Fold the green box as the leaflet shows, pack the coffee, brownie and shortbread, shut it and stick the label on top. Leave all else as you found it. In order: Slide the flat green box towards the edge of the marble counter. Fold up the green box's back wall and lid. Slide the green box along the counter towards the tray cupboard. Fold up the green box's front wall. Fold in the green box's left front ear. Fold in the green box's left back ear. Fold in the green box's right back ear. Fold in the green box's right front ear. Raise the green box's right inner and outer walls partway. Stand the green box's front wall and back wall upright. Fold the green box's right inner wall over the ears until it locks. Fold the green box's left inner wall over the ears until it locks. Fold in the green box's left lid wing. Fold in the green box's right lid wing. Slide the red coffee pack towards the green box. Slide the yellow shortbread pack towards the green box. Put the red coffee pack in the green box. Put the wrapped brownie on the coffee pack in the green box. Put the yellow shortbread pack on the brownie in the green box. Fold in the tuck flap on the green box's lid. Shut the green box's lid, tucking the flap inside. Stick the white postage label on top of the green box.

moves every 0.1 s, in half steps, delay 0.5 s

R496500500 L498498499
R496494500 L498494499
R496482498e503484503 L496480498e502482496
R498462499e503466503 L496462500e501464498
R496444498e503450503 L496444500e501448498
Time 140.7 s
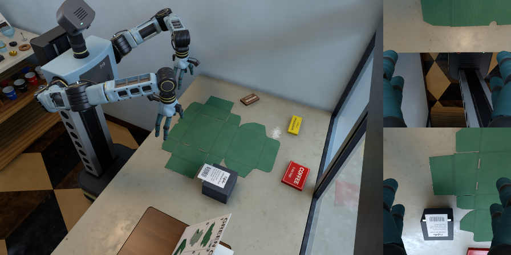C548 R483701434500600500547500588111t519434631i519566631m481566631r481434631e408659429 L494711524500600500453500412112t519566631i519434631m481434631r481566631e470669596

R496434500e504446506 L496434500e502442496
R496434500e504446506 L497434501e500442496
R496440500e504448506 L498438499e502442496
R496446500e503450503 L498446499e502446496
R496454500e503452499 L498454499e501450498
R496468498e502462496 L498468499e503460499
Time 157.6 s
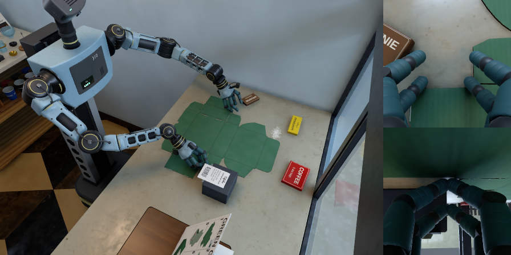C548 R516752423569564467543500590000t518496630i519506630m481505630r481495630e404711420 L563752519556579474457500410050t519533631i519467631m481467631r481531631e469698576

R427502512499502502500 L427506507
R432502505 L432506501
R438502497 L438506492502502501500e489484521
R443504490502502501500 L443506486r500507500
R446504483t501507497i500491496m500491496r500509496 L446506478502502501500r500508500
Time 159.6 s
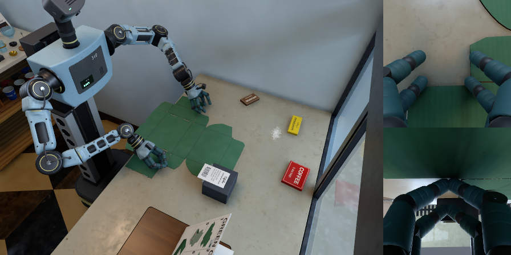C548 R473752421569564465546499589000t518497630i519507630m481505630r481495630e370716399 L522752516555579472455500411050t519533631i519467631m481466631r481532631e458694598

Rt501510496i500487494m500487494r500513494 B482500501
Rt501513494i500482491m500482491r500518491 Lr500509500
Rt500512494m500483491 Lm500499500r500504499
Rt500512494 Lr500500499
Ri500481491m500483491 Lr500498500
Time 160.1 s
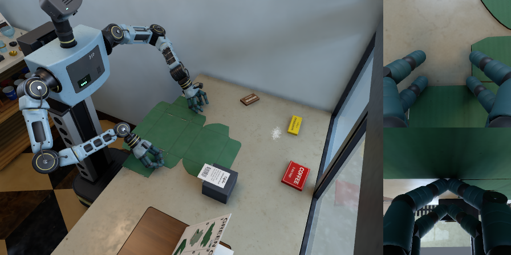C548 R467752423569564465546499589000t518495631i519507630m481506630r481494630e365716402 L516752518555579472455500411050t519533631i519467631m481467631r481534631e453693601

Lr500497501
Lr500495501
Rt500508496i500487494m500489495r500511494 Lr500494501
Rt500502499i500497498m500498499r500502499 Lr500493500
Rt500501499m500498499 Lr500492500
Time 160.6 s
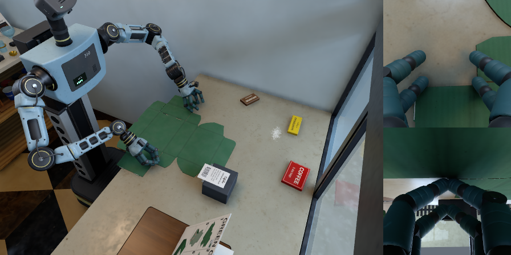C548 R464752425569564465545499589000t519496630i519507630m481505630r481495630e361716404 L513752520555579472454500411050t519533631i519467631m481467631r481541631e449694603

Ri500498499m500498499r500502499 Lr500492500
Ri500497499 Lr500491500
Lr500490500
R500500500t500502499 L500498500500500500500t500503500i500496500m500497500r500493500
R503488497504500511500i500498499 L499480487487506505500t500505500i500495500m500495500r500496500
R508472492511500525500 L500454465468512512500t500504500m500495500
R509458508517500536500 L508442458455514524500m500497500r500501500
R505452533521500542500 L521448463451510533500m500499500r500504500
R498462574520498539500 L531464474451506542500
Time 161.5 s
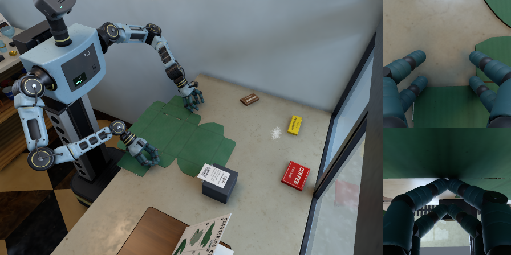C548 R464752425569564465546499589000t518495631i519507630m481507630r481493630e361716404 L513752520555579472455500411050t519533631i519467631m481466631r481537631e449694602

R491476610519498537500 L540478485455502548500
R487488634517500531500 L542486490458500551500r500502500
R482494645514500528500 L543490491457500553500
R480496649512500523500i500497499 L543492491457500553500
R480498651510500522500 L542496490457500553500
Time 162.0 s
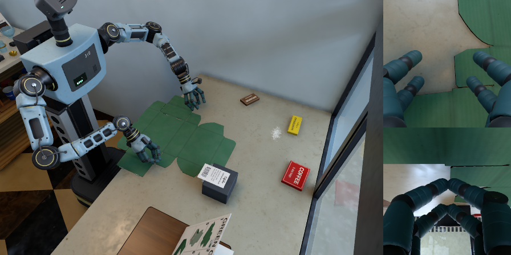C548 R465747426556577471546500589000t519495630i519508630m481507630r481493630e368713404 L514745514543577453451477416059t519538631i519463631m481462631r481534631e449691604

R480500649512500523500 L538498488459500554500
R481500647513500525500r500503499 L534502487460500552500
R483520632514500524500 L529512469468500543500
R483544613511500520500 L524524445476498529500
R487554575508500512500 L514524443489496515500
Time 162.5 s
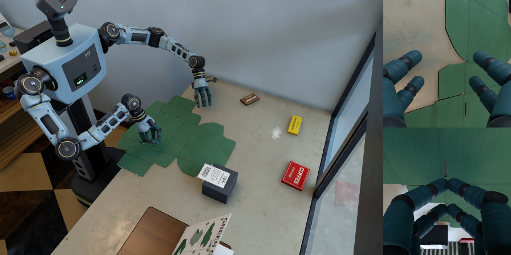C548 R462744453537591481545500589000t518495630i519508630m481507630r481493630e385715417 L523742511515569429467436430059t519538631i519463631m481462631r481537631e453696596

R491546540m500497499 L504516460
R494532515504498502500
R497522503i500496499 L497500497
R497514501t500503499i500495498m500496498r500504498 L487498475500500500500
Rt500508497i500488495m500489495r500512495 L472500440499502502500
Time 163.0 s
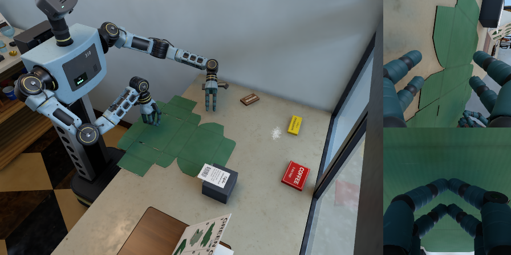C548 R459747483521597488546501589000t519495630i519508630m481507630r481493630e396717437 L530743506494549413493413451059t519538631i519463631m481462631r481538631e461701575

Rt500513494i500482491m500482491r500518491 L460500412499504502500
Rr500518491 L455498404
Ri500482491m500483491 L463496425e496508489
hold
Rt500513494i500481491m500483491 L489498484
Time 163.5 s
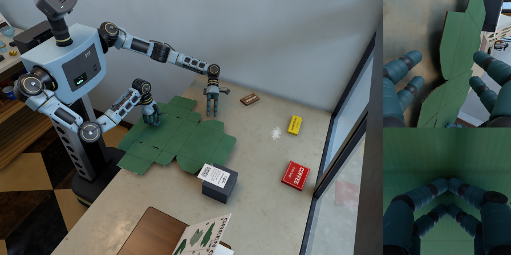C548 R458754488518598490545500589000t518495630i519507630m481506630r481493630e395718440 L531745500494547412496412453059t519538631i519463631m481462631r481538631e462702568

hold
hold
hold
R508476491490500483500
R519454487482500466500
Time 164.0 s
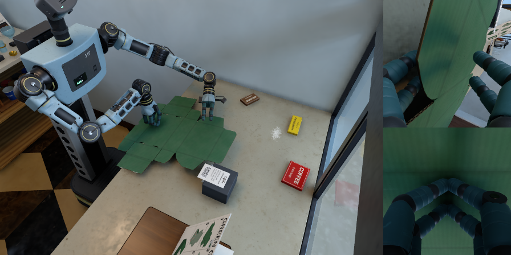C548 R458755488518598491545500589000t518496630i519507630m481505630r481495630e395718440 L524745484492547412496412453059t519538631i519463631m481462631r481538631e461704566

R528452482475500452500i500481490
R532468481473500447500
R535488480474500445500
R535500480475500447500
R524514484481500463500
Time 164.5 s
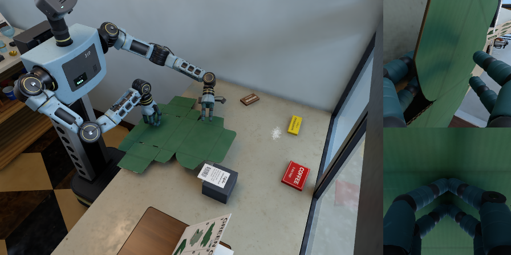C548 R458754488520597490545500589000t518496630i519507631m481505630r481495630e395718440 L524745483492547412496412453059t519538631i519463631m481462631r481538631e461704566

R510526491 L496496500499500497500
R502534496t500506497i500490495m500491496r500509496 L492490503493500486500
R498532499t500502499i500496498m500498499r500502499 L486482507486500472500
R496524498t500502499i500497499 L481476509480500461500m500501500
Rt500506497i500491495m500491495r500509495 L478472510476500455500m500503500
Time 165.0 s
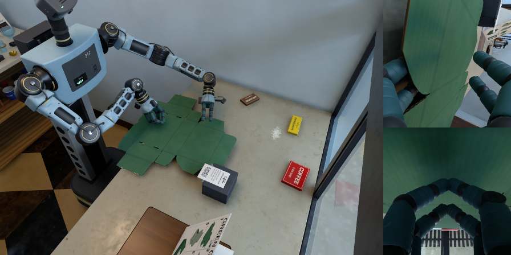C548 R466748484553580473545500589000t518496630i519507631m481505630r481495630e396717436 L524745483492547412496412453059t519538631i519462631m481461631r481538631e461704566

R496520498t501511494i500484492m500483491r500517491 L469456515474500449500m500505500
Rt501512494i500482491m500482490r500518490 L455440522470500443500m500506500
Rm500483491r500517491 L441430531466500437500
L427430536465500435500m500507500
Rt501513495m500483491r500518491 L417440540464500434500m500508500
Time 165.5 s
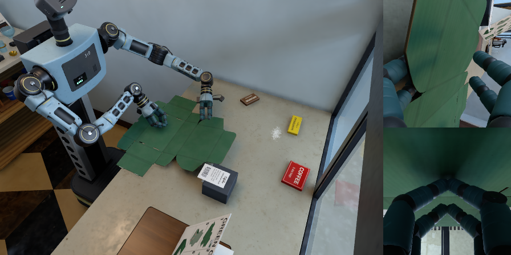C548 R468751483560574469545500589000t518496630i519507630m481506630r481493631e394718435 L522743484498542409484410459059t519538631i519462631m481458631r481538631e458707572

L412452542464502434500m500508500
L407466547465502435500m500509500
Rt501512494i500481491 L406480546465502436500e388556512
L407494547467500442500m500510499
L411504544471500448500m500510499
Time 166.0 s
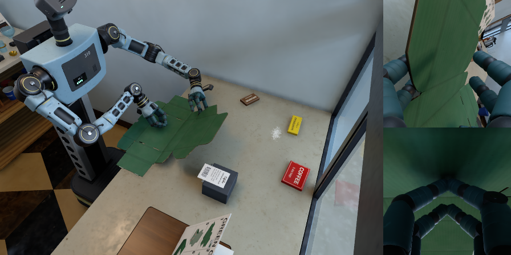C548 R468751483560574470545500589000t518496630i519506629m481505630r481495630e394718435 L513732489511519403447418477060t519538631i519462631m481459631r481538631e446714588

L418514538474500454500m500510499
L424522534477502457500m500509500
L435526528480502465500m500507500
L446528522482502470500
L458526516486502476500m500503500
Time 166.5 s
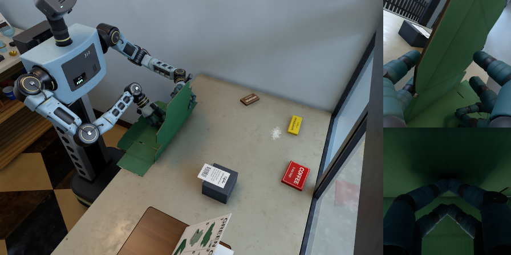C548 R468751483560574469545500589000t518496630i519507630m481506630r481495630e394718435 L494725499513490401415448494060t519538631i519462631m481460631r481538631e423725595

L468522512488502482500
L479514508m500502500
L492504503499500497500m500501500
L518488495508500512500m500501500
L543472486514500528500m500501500
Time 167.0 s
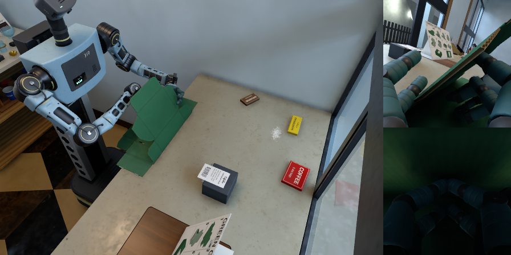C548 R468751483560574470545500589000t518496630i519507630m481506630r481495630e394718435 L479728506508471405403475500060t519538631i519462631m481466631r481538631e407732590

L569464478521500542500
L586464472526500551500m500499500e582464538
L596470470529500554500e598456536
L600480472530500557500e606446531
L599492478531498558500m500499500
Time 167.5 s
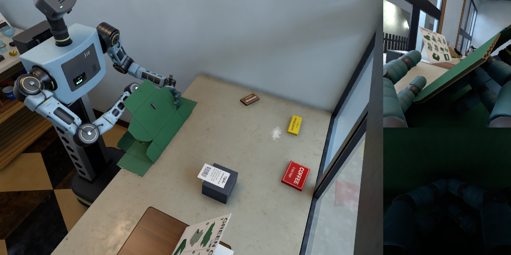C548 R468751483560574470545500589000t518496630i519507630m481506630r481495630e394718435 L476730508505467406402482501060t519538631i519462631m481465631r481538631e404733589

L598500491531496558500
L587504521524496545500m500499500
L574506550518496530500m500499500
L564508572512498518500
L555508572508498512500
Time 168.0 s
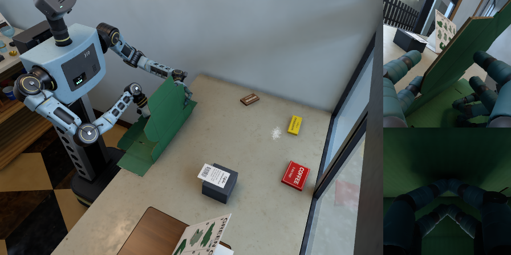C548 R468751483560574469545500589000t518496630i519507630m481506630r481495630e394718435 L493725502511486402413451497060t519538631i519462631m481464631r481538631e421726595

L540504553505498509500
hold
hold
L500500500
hold
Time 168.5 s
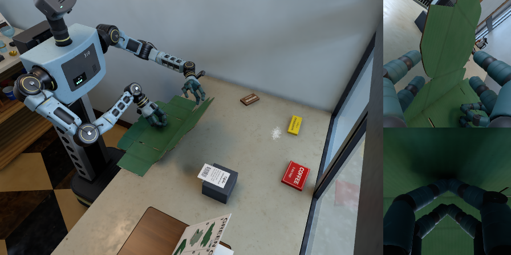C548 R468751483560574470545500589000t518496630i519507630m481506630r481495630e394718435 L510726508513505401431429487060t519538631i519462631m481463631r481538631e436716597

hold
hold
hold
L501502498
L502502496
hold
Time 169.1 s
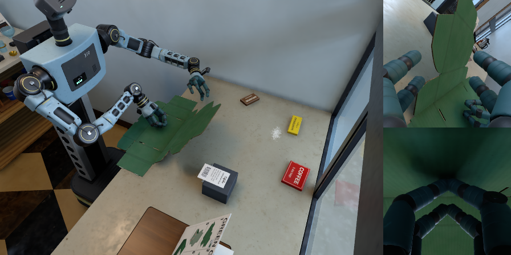C548 R468751483560574469545500589000t518496630i519507630m481506630r481495630e394718435 L515727514514508401434427485060t519538631i519462631m481462631r481538631e438714598

L501500498
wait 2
L498504504503514484500t500495500i500505500m500505500r500495500
L498508510507526468500
L496510514510536457500t500495500i500505500m500505500r500495500
L495512515510540452500t500495500i500505500m500505500r500495500
L495514515513542451500t500495500i500505500m500505500r500495500
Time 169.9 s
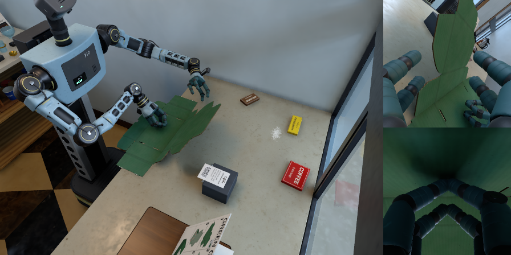C548 R468751483560574469545500589000t518496630i519507630m481506630r481495630e394718435 L516727514514508401434427485060t519538631i519462631m481462631r481538631e438714597

L495514515513542451500t500495500i500505500m500505500r500494500
L495516515514542454500t500495500i500505500m500505500r500494500
L494516515514542454500t500495500i500506500m500505500r500494500
L494516515516542454500t500495500i500506500m500505500r500494500
L494516515516544454500t500495500i500506500m500505500r500494500
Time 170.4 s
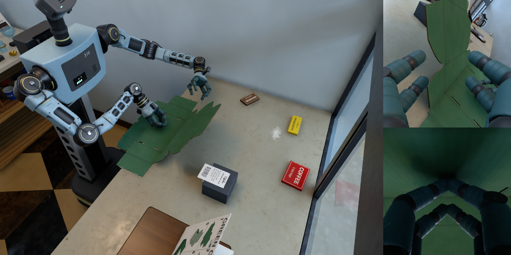C548 R468751483560574469545500589000t518496630i519507630m481506630r481495630e394718435 L515729517496512401416446497047t519531631i519468631m481468631r481532631e443713593

L494518515516544454500t500495500i500506500m500505500r500494500
L492518514516544454500t500495500i500506500m500505500r500494500
L492518514518544455500t500495500i500506500m500505500r500494500
L490516513518544455500t500495500i500506500m500505500r500494500
L491516511517546457500t500495500i500506500m500505500r500494500
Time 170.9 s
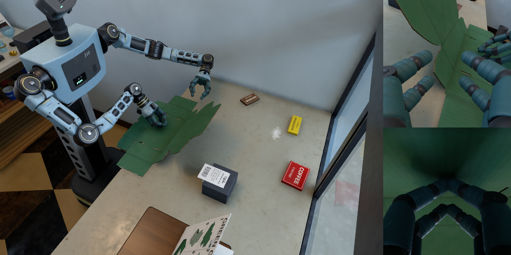C548 R468751483560574469545500589000t518496630i519507630m481506630r481495630e394718435 L513733520473527408405477521031t519523631i519476631m481476631r481523632e452708585

L491516511517546457500t500495500i500506500m500505500r500494500
L489516510519546458500t500495500i500506500m500505500r500494500
L489514510519546458500t500495500i500506500m500505500r500494500
L489512510516546459500t500495500i500506500m500505500r500494500
L489512510516548459500t500495500i500505500m500505500e503486512
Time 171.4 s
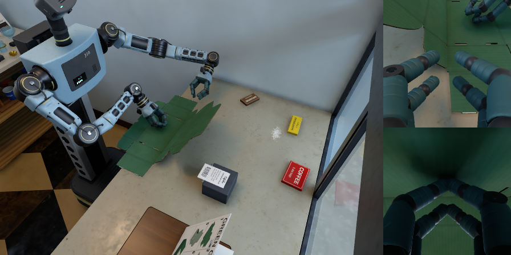C548 R468751483560574469545500589000t518496630i519507630m481506630r481495630e394718435 L511737524458549424413504550015t519516631i519485631m481483631r481514632e459702579

L488512512516548459500t500496500m500505500
L488512512516548459500m500505500
L488510512515548461500t500496498i500507497m500505498r500494497
L490510513514548463500t500496498m500505498
L491510516514550463500t500496498
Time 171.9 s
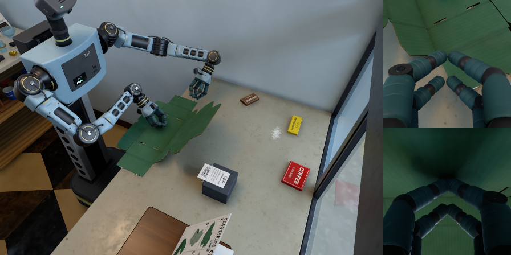C548 R468751483560574469545500589000t518496630i519507630m481506630r481495630e394718435 L509741527454571446439519577000t519508631i519493632m481490631r481506632e461699578

L492510518514550463500i500507497m500505497r500494497
L492508523514552463500t500496498
L493508525512552464500
L496510529512552464500m500505498
L498510534509552465500
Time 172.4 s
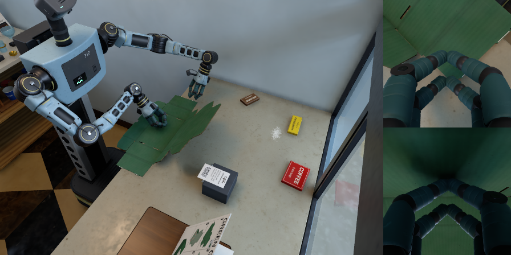C548 R468751483560574470545500589000t518496630i519507630m481506630r481495630e394718435 L507744530463588470476522595000t519506631i519494632m481492632r481505631e460697582

L502512540509552465500t500497499i500506497r500495498
R495518496 L505514544508550466500m500505498
R489512484 L503528532506536476500
R483506469 L502542516t500497498
R476498455 L497544501
